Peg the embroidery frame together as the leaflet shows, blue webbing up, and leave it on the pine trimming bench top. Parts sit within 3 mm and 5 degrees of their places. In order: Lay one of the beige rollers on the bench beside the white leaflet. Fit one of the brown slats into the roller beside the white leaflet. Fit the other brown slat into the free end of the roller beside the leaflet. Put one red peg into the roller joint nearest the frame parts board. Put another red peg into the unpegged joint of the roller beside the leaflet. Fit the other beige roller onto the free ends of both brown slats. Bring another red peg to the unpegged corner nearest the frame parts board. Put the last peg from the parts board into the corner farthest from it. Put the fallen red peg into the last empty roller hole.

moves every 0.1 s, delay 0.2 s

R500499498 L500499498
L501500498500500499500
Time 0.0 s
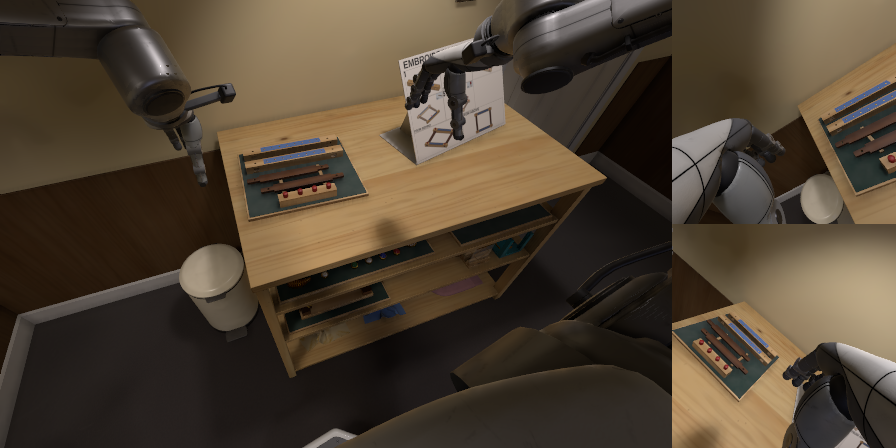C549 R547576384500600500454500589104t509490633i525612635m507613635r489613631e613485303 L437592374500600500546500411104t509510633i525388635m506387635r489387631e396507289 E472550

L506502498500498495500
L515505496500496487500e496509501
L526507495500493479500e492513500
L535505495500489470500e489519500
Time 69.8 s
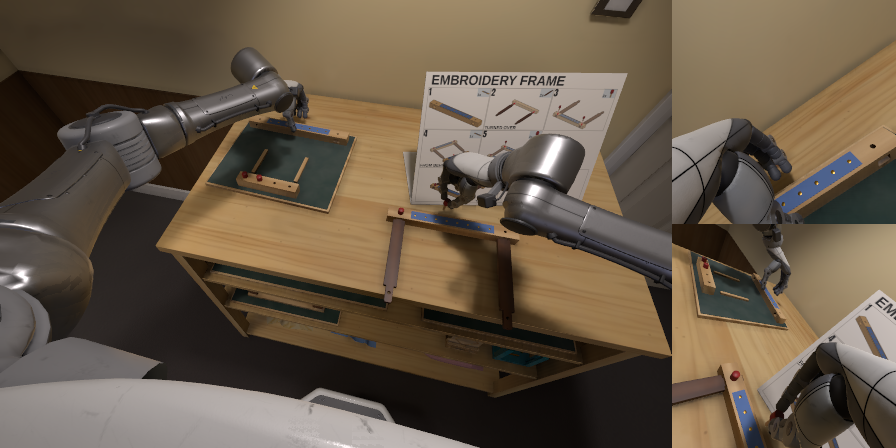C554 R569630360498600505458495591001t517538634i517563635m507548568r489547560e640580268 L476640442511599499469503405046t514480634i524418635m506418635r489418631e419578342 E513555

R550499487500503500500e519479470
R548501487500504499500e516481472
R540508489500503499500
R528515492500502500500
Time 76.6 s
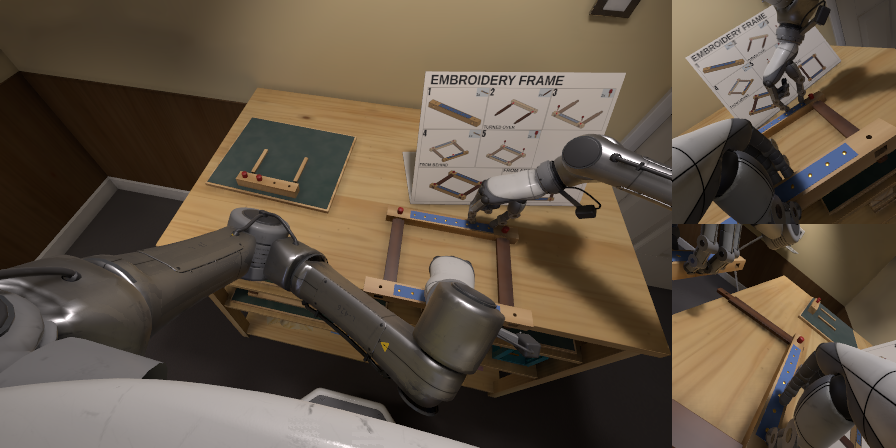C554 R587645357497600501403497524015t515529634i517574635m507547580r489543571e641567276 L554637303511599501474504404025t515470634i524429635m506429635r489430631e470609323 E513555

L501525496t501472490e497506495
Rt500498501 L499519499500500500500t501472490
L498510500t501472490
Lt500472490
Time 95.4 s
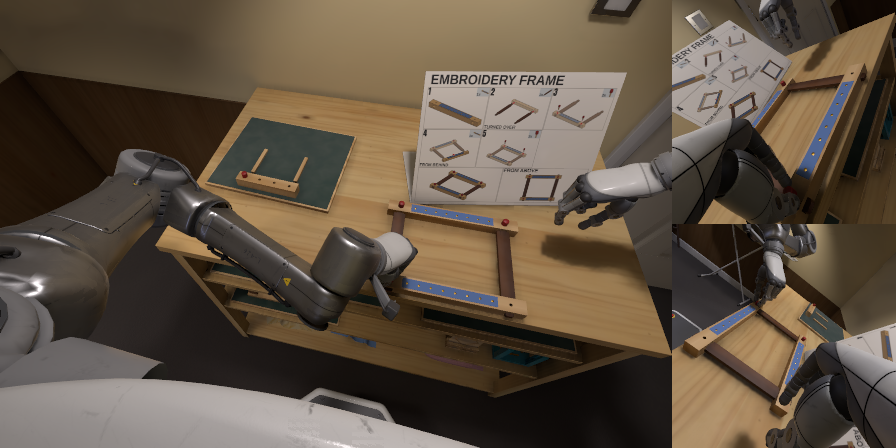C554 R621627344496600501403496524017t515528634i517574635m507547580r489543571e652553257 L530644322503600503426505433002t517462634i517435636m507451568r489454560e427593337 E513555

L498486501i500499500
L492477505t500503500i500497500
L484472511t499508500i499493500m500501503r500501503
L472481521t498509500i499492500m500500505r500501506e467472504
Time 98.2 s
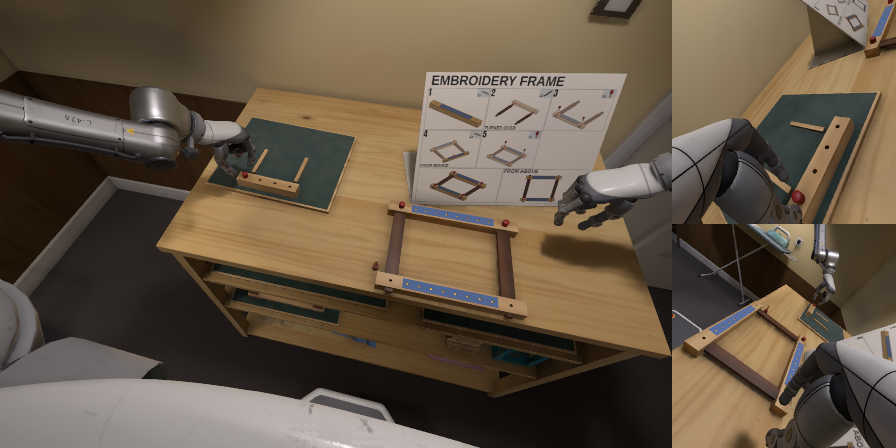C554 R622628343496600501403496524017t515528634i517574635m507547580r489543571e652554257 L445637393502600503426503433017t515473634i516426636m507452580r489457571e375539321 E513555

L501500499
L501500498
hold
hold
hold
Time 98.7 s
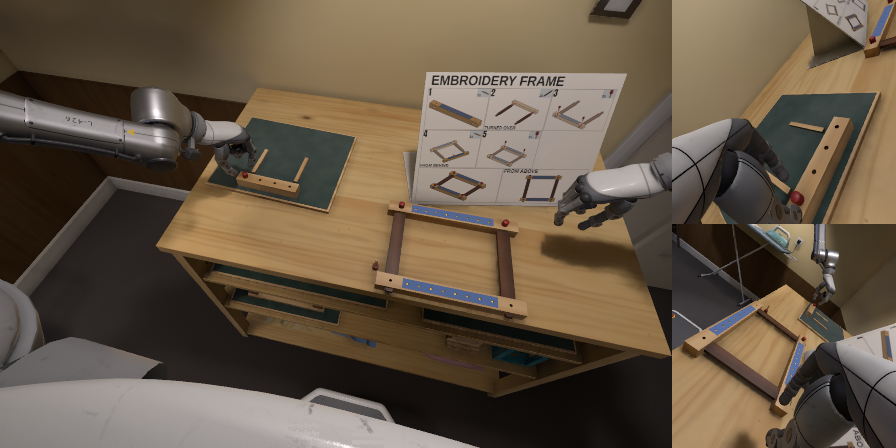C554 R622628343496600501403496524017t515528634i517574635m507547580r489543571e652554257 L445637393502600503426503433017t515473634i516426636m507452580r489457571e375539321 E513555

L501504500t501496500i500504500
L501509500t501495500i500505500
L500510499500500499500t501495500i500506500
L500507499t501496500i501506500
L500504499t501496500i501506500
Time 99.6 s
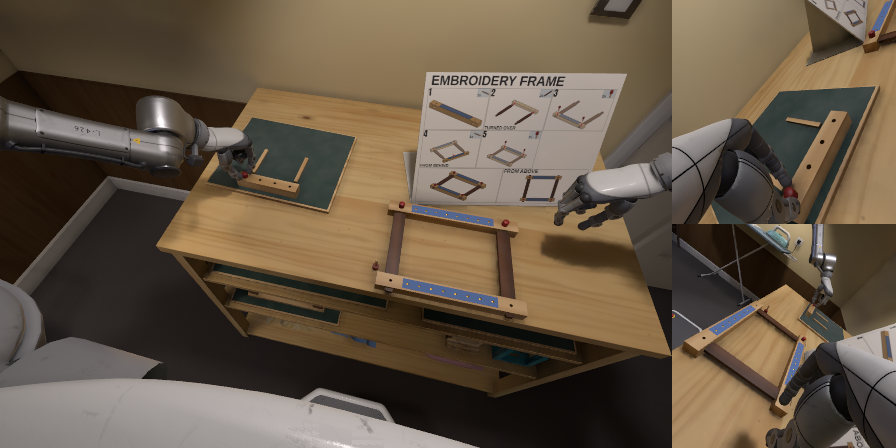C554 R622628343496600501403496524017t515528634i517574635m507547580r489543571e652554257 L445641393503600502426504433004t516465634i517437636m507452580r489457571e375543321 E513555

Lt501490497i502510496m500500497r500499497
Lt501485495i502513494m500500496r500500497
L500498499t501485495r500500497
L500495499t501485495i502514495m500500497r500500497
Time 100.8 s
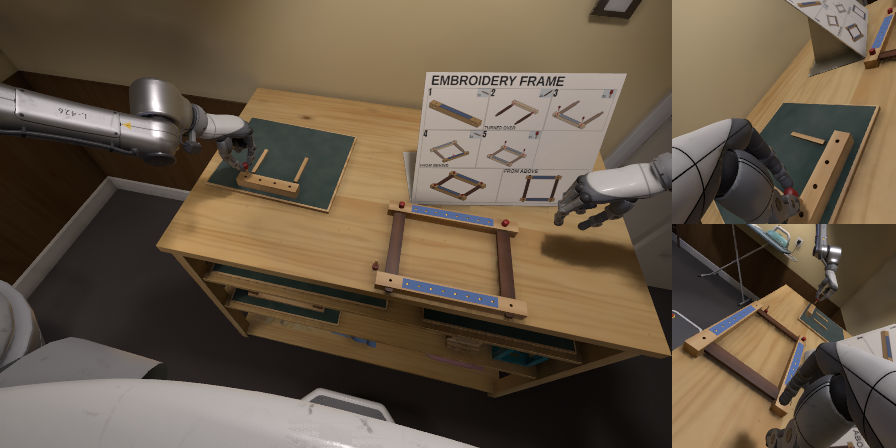C554 R622628343496600501403496524017t515528634i517574635m507547580r489543571e652554257 L451630390503600503426504433002t516463634i518439636m507452571r489455562e374537320 E513555

L547500472500500500500t501486495m500499498r500499499
L547499472t501486495e517520517
L546499472t501486495e519518518
L546499472t501486496
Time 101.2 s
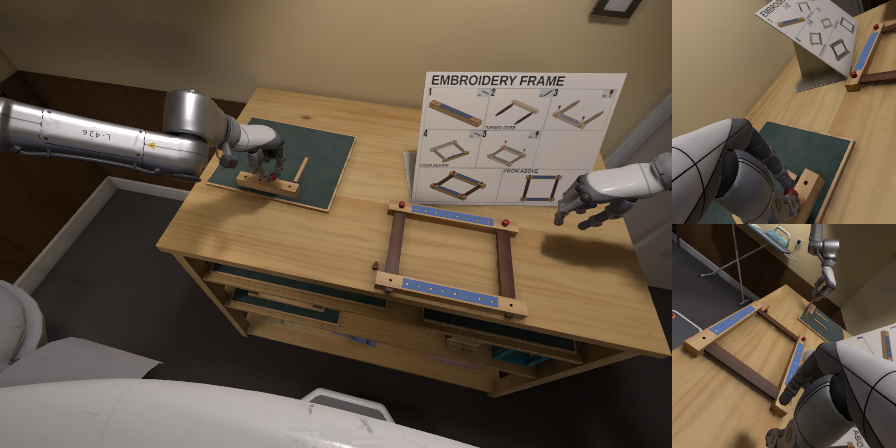C554 R622628343496600501403496524017t515528634i517574635m507547580r489543571e652553257 L471630378502600502426503433002t516463634i518439636m507451568r489454560e379547325 E513555

L547500472t501486496
L546499473t501486496
L546499473t501486496e534519522
L546499472t501486495
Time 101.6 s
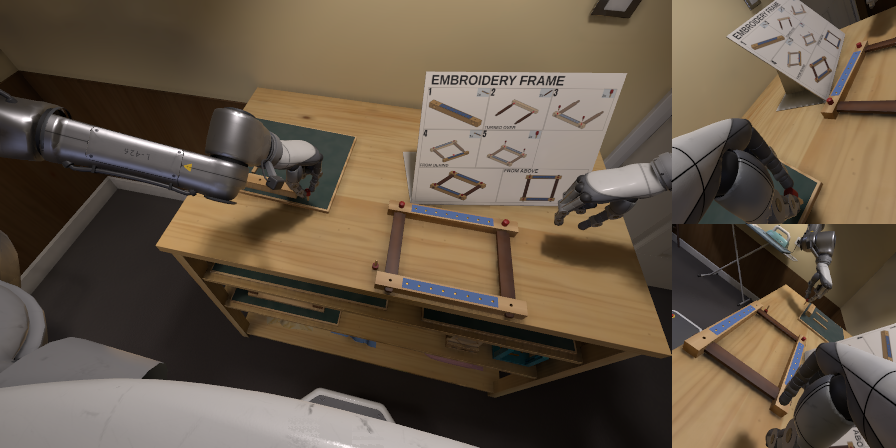C554 R622628343496600501403496524017t515528634i517574635m507547580r489543571e652553257 L492630366503600502426503433002t516463634i518439636m507451567r489454560e389556333 E513555

L546500472t501485495
L545499472
L545499472e547518517
L545499473e550515515
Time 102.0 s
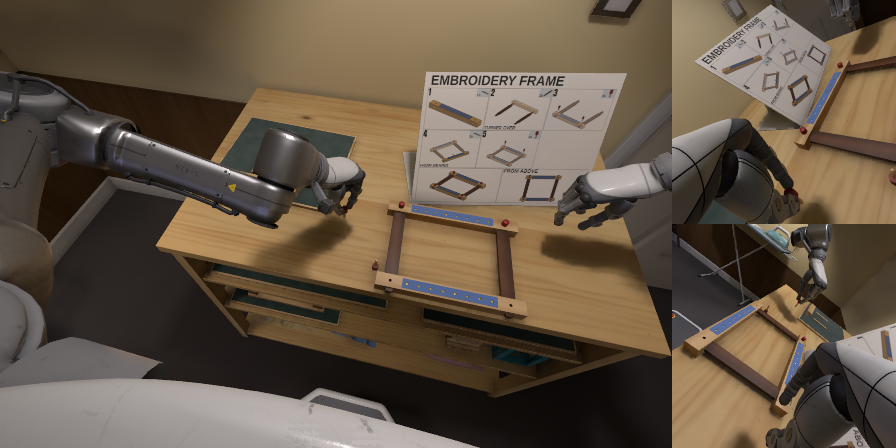C554 R622628343496600501403496524017t515528634i517574635m507547580r489543571e652553257 L512630354503600502426503433002t516463634i518439636m507451567r489454560e407566341 E513555

L546499473e552516512
L545499472e553515509
L545499472e554513506
L545499472e555512502
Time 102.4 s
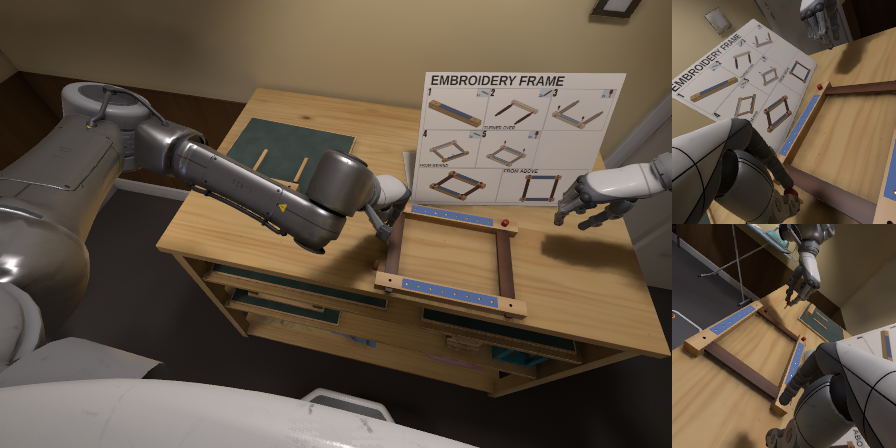C554 R621628343496600501403496524017t515528634i517574635m507547580r489543571e652554257 L533630342502600502426503433002t516463634i518439636m507451567r489454560e429572347 E513555

L545499472e555511498
L545499473e554509495
L545499473e553509492
L545499472e553507489
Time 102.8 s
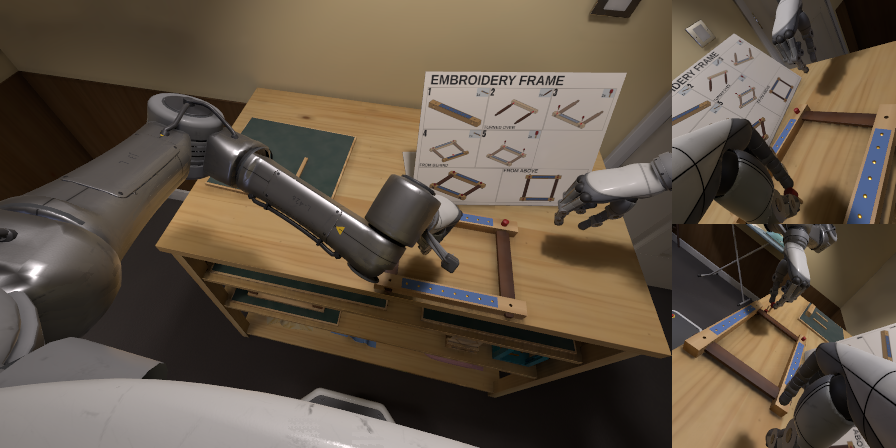C554 R621628343496600501403496524017t515528634i517574635m507547580r489543571e652553257 L553630330502600502426503433002t516463634i518439636m507451567r489454560e454577346 E513555

L545499472e552504487
L545498472e550503484
L543500474e547503481
L535507478e537506481
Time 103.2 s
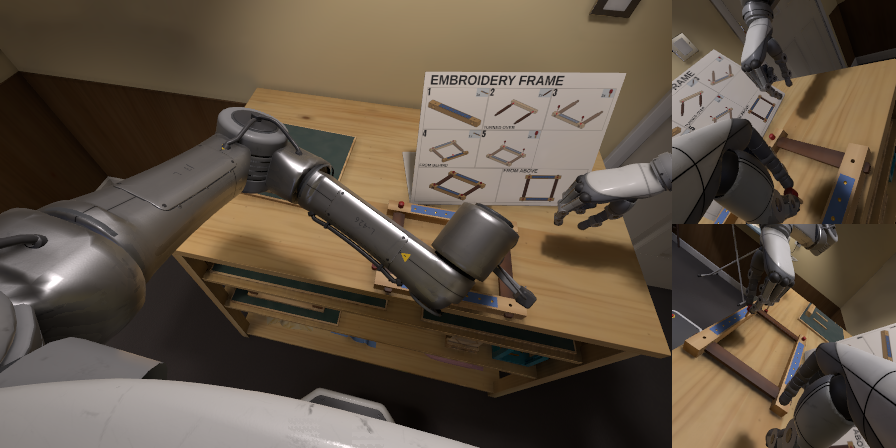C554 R621628343496600501403496524017t515528634i517574635m507547580r489543571e651553257 L574630318502600502426503433002t516463634i518439636m507451567r489454560e477579340 E513555

L525513484e526509483
L513515491e513509489
L503514497
L499508500
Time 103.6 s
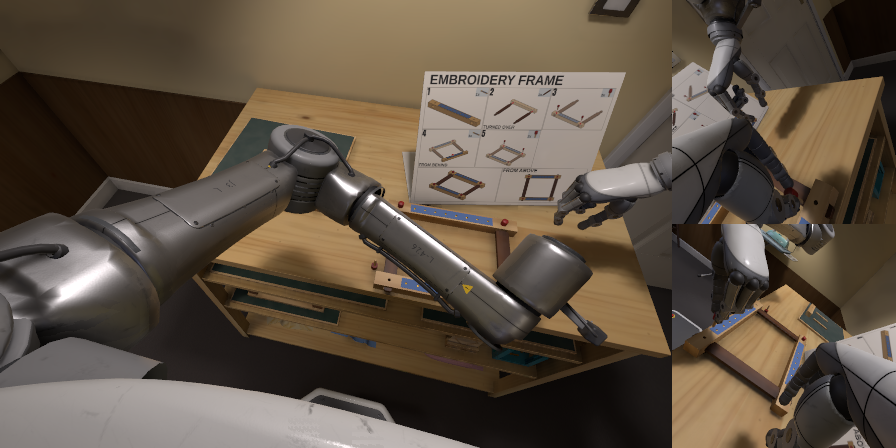C554 R621628344496600501403496524017t515528634i517574635m507547580r489543571e651553257 L588634309502600502426503433002t516463634i518439636m507451567r489454560e489582333 E513555

hold
hold
hold
hold
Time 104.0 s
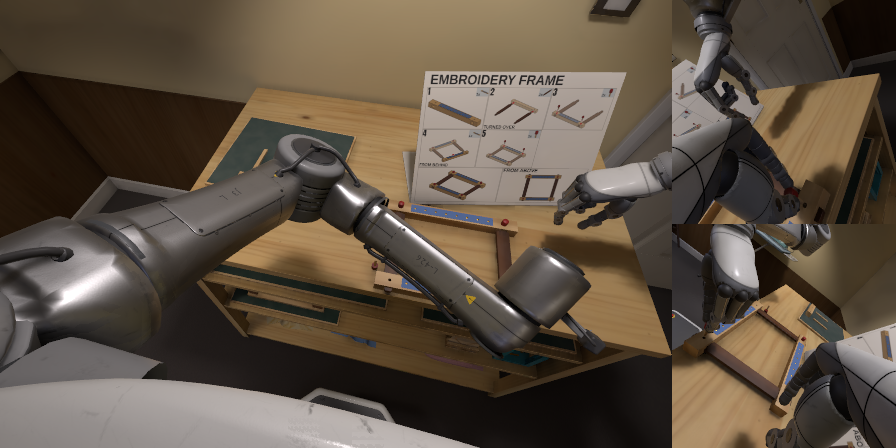C554 R621627344496600501403496524017t515528634i517574635m507547580r489543571e651553257 L589637309503600502426504433002t516463634i518439636m507451567r489454560e489583333 E513555

L498499499
L497499500
hold
hold
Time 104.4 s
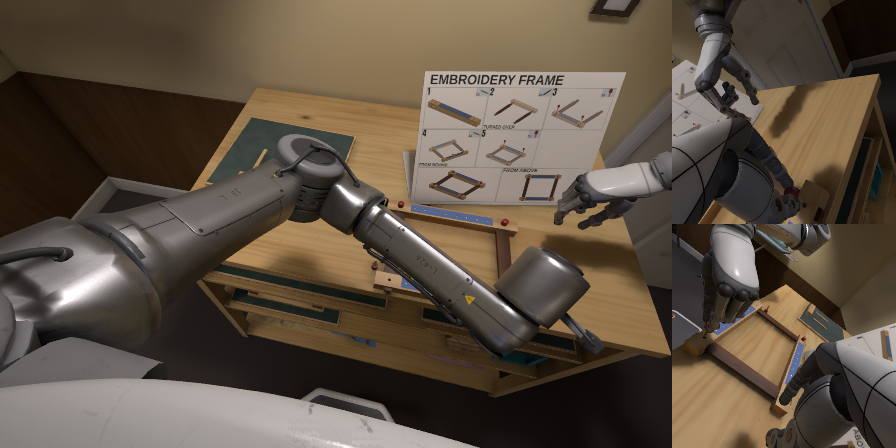C554 R621628344496600501403496524017t515528634i517574635m507547580r489543571e651553257 L588637309503600502426504433002t516463634i518439636m507451567r489454560e489583333 E513555

L499499499
hold
L499500499
L499502498501500500500
L499504498
L499504499
L499503499
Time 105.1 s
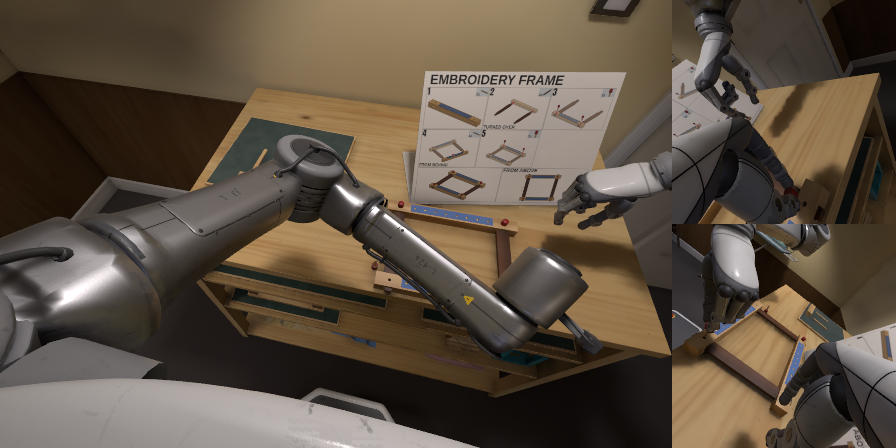C554 R621628344496600501403496524017t515528634i517574635m507547580r489543571e651553257 L588638309503600503426504433002t516463634i518439636m507451567r489454560e489584332 E513555

L499503499
L499506499
L499510499
L499509499
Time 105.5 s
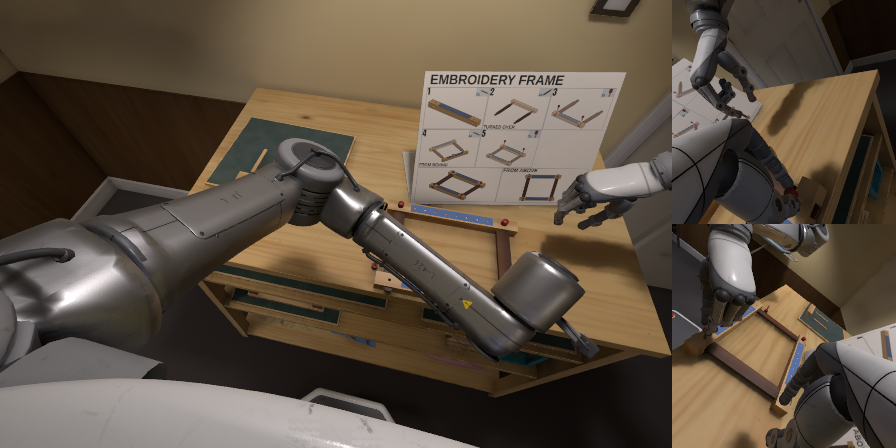C554 R621628344496600501403496524017t515528634i517574635m507547580r489543571e651553257 L588640309503600503426504433002t516463634i518439636m507451567r489454560e489585332 E513555

L499506500
L499503500t504486496
Lt504486496
Lt504486496
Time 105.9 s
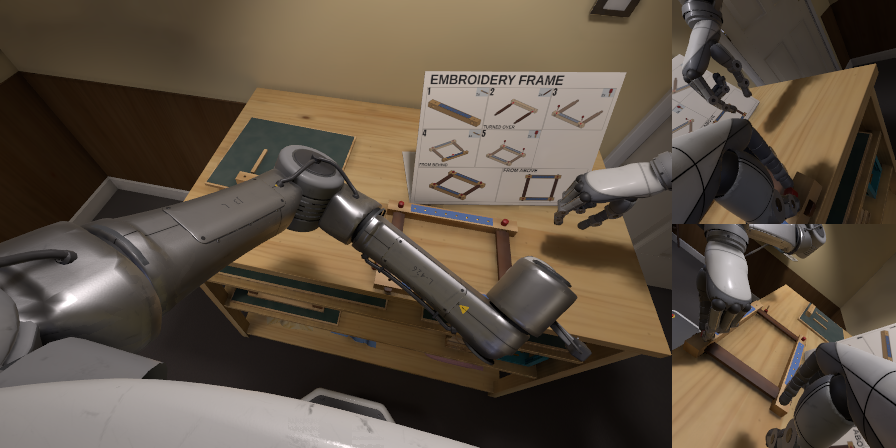C554 R621628344496600501403496524017t515528634i517574635m507547580r489543571e651553257 L588644309502600503426504433002t516463634i518439636m507451567r489454560e488587331 E513555

Lt504486496
Lt504486495
Lt502493498i500507498
Lt500499500i500501500
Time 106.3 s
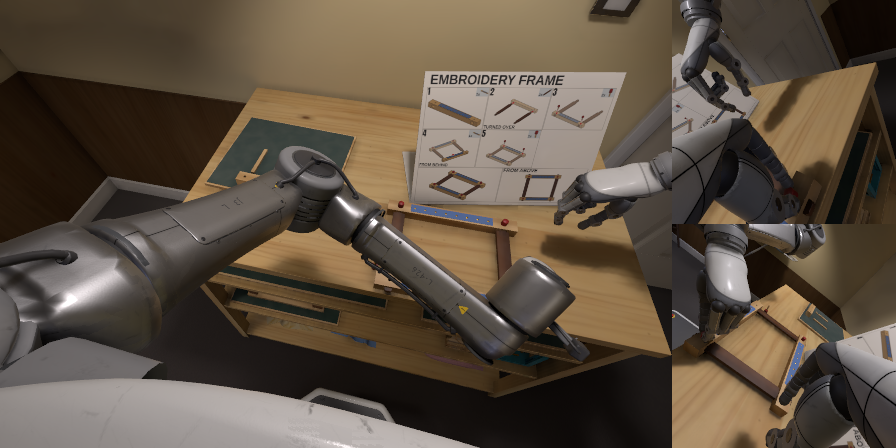C554 R621628344496600501403496524017t515528634i517574635m507547580r489543571e651553257 L588644309503600503426504433002t516463634i518439636m507451567r489454560e488587331 E513555

Lt500501500i500499500
Lt500501500
Lt500501500
Lt500501500i500499500
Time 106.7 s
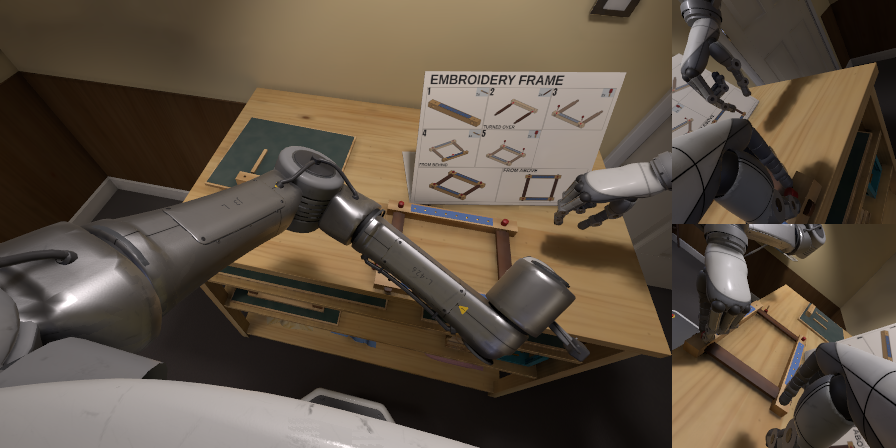C554 R621628344496600501403496524017t515528634i517574635m507547580r489543571e651553257 L588644309503600503426504433005t516465634i518437636m507451567r489454560e488587331 E513555

Lt499505500i499495500m500500501r500500501
Lt499507499i499491499m500500502r500502505
Lt499505500i498493499m500502508r500503507
Lt500501500m500501505r500503507
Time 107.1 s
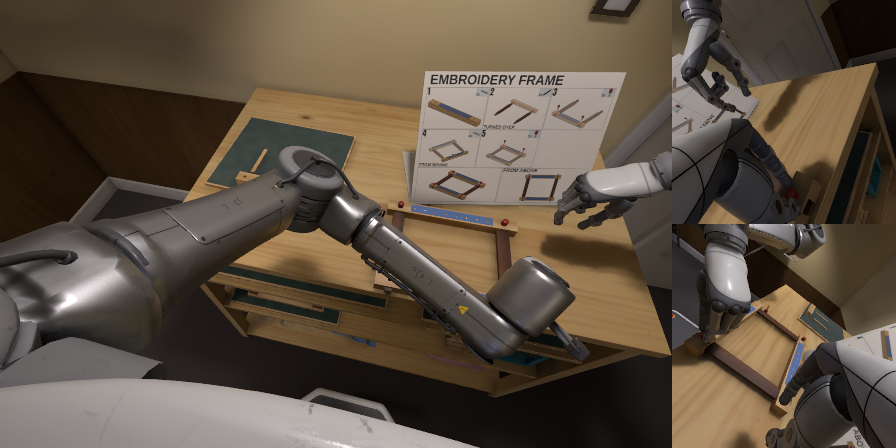C554 R621628344496600501403496524017t515528634i517574635m507547580r489543571e651553257 L588644309503600503426504433011t515469634i518433636m507451568r489454562e488587331 E513555

Lm499501508r500501506
Lm499500506
L498496499
L498490499i500501500r500500501
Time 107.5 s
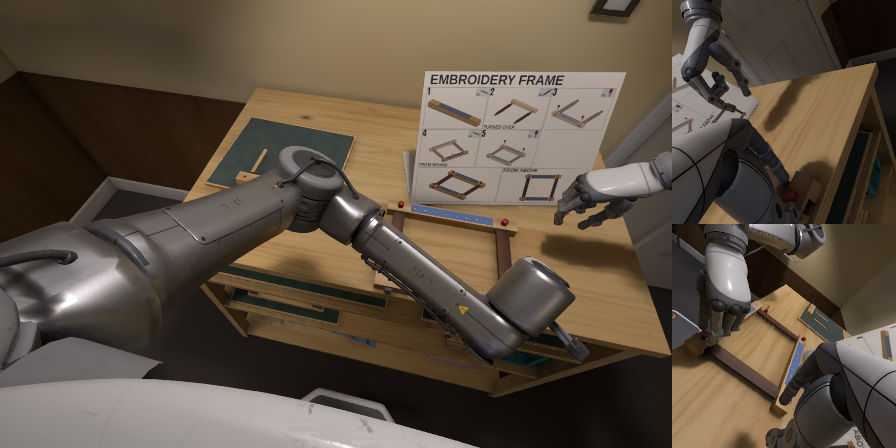C554 R621628344496600501403496524017t515528634i517574635m507547580r489543571e651553257 L588644309503600503426504433014t515470634i516428635m507453577r489457570e488587331 E513555

L497481500m500500502e500489506
L493470502499500499500e496484511
L480471507497499497500e479490516
L463483515494498494500e454501520
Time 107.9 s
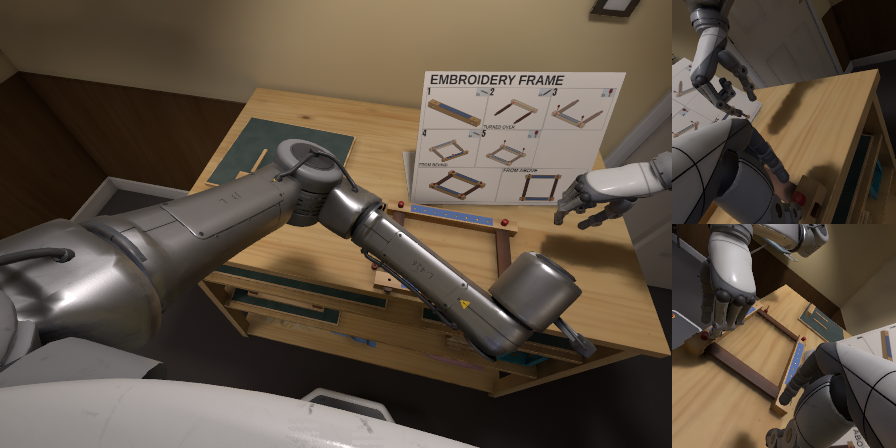C554 R621628344496600501403496524017t515528634i517574635m507547580r489543571e651553257 L587636309503600503426504433013t515470634i516428635m507453580r489457571e487583334 E513555

L451494521491498492500e436509519
L447499522490498491500e428512514
L448501521491498491500e427510508
L449501521491498492500
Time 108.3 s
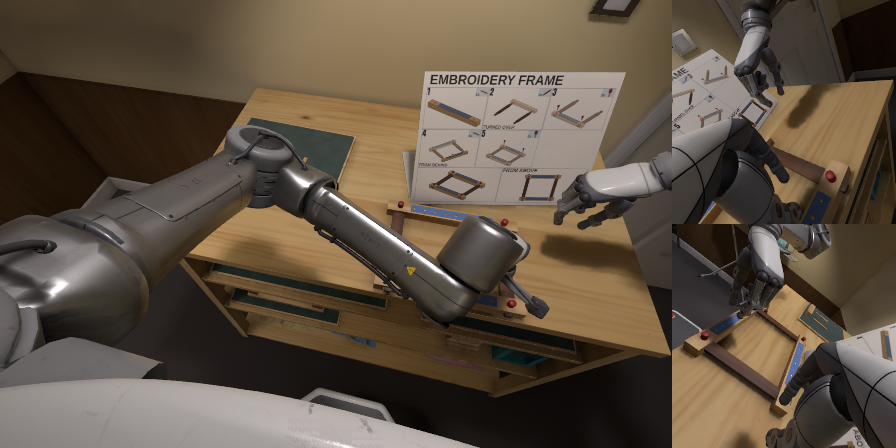C554 R621628344496600501403496524017t515528634i517574635m507547580r489543571e651553257 L569631317515599491428505430013t515470634i516429635m507453580r489457571e462586341 E513555

L449501520491498492500
L448501521491498492500e426500492
L448501521491498492500e428494488
L448500521491498491500e430490483
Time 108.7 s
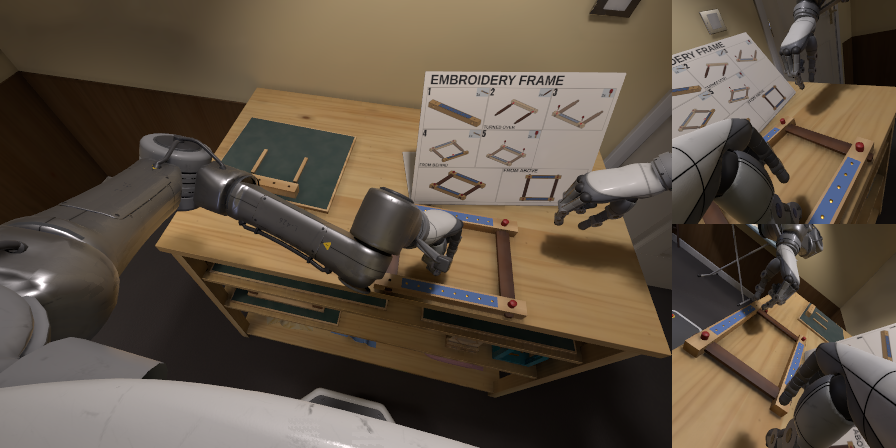C554 R621628343496600501403496524017t515528634i517574635m507547580r489543571e652553257 L548632326527594479431504428013t515470634i516429635m507453580r489457571e429588340 E513555

L449501520491498491500e434487479
L449502521491497491500e440483478
L455507518490497491500e450487477
L465517512490498491500
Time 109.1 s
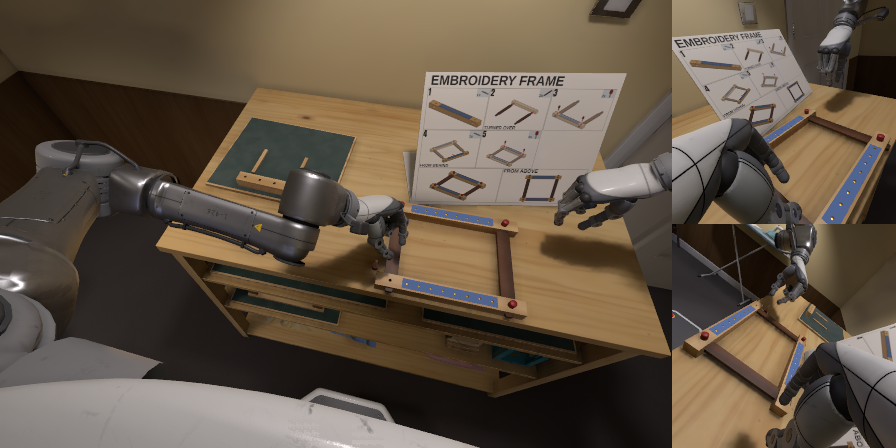C554 R622628343496600501403496524017t515528634i517574635m507547580r489543571e652553257 L526632335541586468434503425013t515470634i516429635m507453580r489457571e400583332 E513555

L481525504491498491500
L496529497492498492500
L505526494494498494500
L506519494496499497500
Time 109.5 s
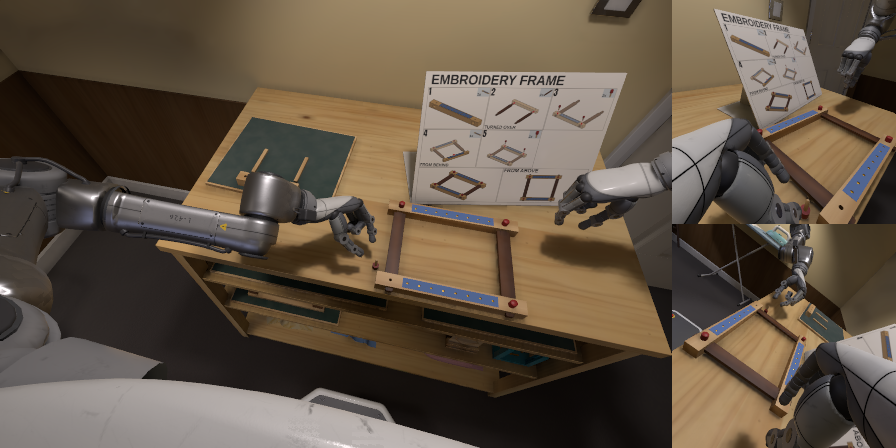C554 R622627344496600501403496524017t515528634i517574635m507547580r489543571e652553257 L518641338552574458437501423013t515470634i516429635m507453580r489457571e390586322 E513555

L504511495498499498500
L501504497
hold
hold
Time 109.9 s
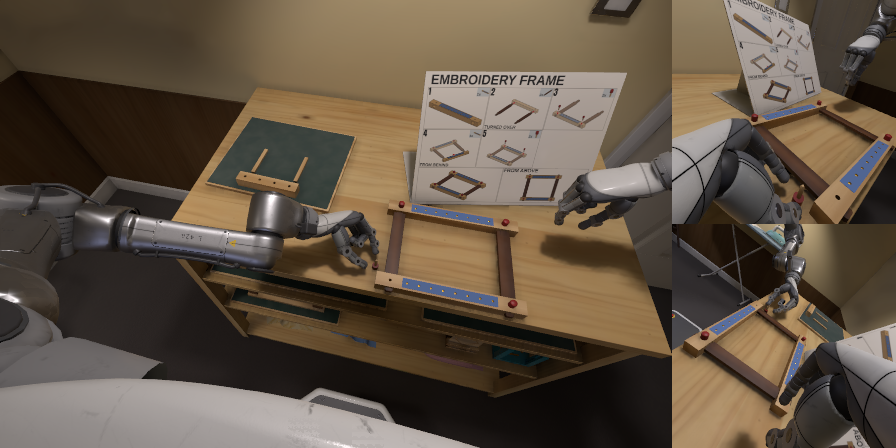C554 R622627344496600501403496524017t515528634i517574635m507547580r489543571e652553257 L520647336556570456438500422013t515470634i516429635m507453580r489457571e391593319 E513555

hold
L502502498
L504505496
L505506495
L506506495501500500500
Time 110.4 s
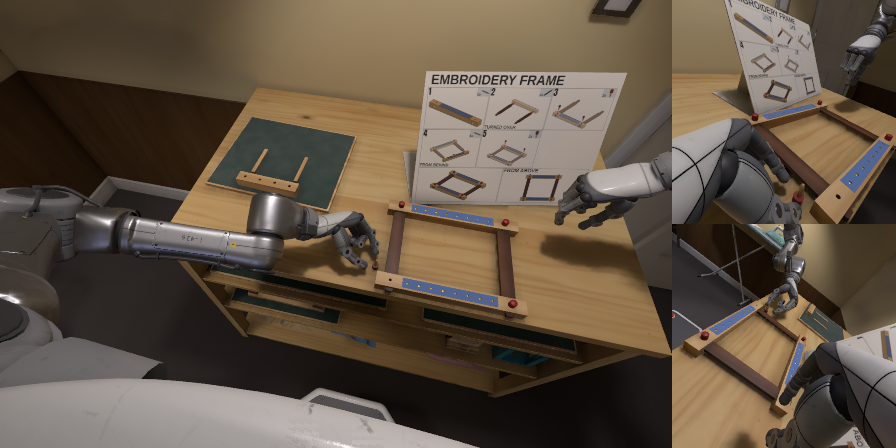C554 R622627344496600501403496524017t515528634i517574635m507547580r489543571e652553257 L520647336556570456438500422013t515470634i516429635m507453580r489457571e392593319 E513555

L504505496
L502504497
L501502498
hold
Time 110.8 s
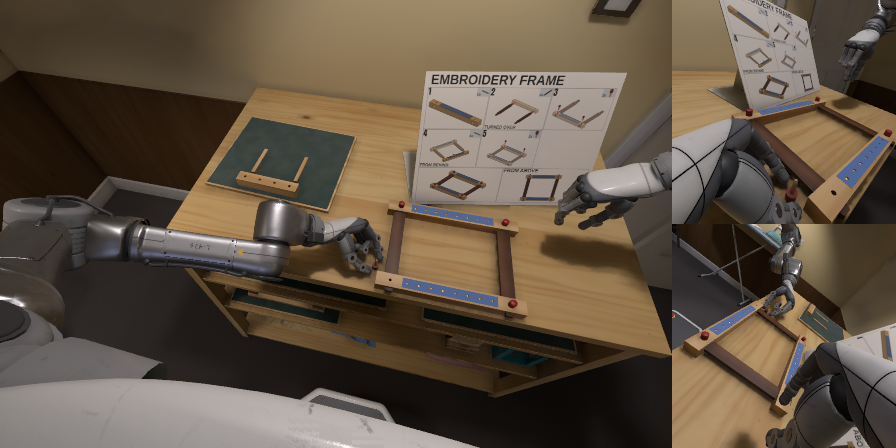C554 R622627344496600501403496524017t515528634i517574635m507547580r489543571e652553257 L522651334555571456438500422013t515470634i516429635m507453580r489457571e394598318 E513555

hold
L500501499t500497500i500503500
Lt501496500i500504500
L500501498500500500500i500504500
L500501499t500496500i500505500
